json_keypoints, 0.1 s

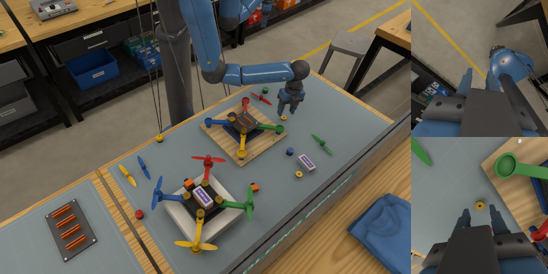R 449 -90 850, 0 0 -100, -83 -56 0, 46. L 191 480 910, 0 0 -100, 18 -98 0, 33. Base. Camera 437 -993 1720, -23 58 -78, 93 38 0
{"right": {"points": [448.6, -90.8, 970.3, 475.9, -72.0, 850.4, 421.4, -108.7, 850.2]}, "left": {"points": [190.6, 480.4, 1030.1, 195.3, 454.1, 910.1, 185.7, 506.6, 910.1]}, "base": [0.0, 0.0, 0.000]}

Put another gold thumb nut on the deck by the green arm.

{"right": {"points": [447.7, -91.0, 950.0, 475.5, -73.2, 830.0, 420.9, -109.8, 830.0]}, "left": {"points": [190.8, 480.3, 1030.1, 195.5, 454.0, 910.1, 185.9, 506.5, 910.1]}}
